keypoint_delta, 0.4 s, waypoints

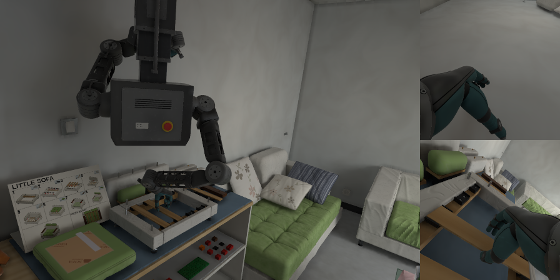R -190 736 1331, 0 100 0, 62 0 78, 46, tips 15 16 124, 24 78 125, 6 78 126, -10 40 66. L -271 -47 1748, -69 54 48, -40 27 -87, 96, tips 15 12 123, 21 -106 124, 4 -106 125, -13 -107 122. Base. Camera 864, 2 25 97, 100 -9 0

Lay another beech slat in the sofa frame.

R526475547512504516506496509t500500500i500500500m500500500 L500500500
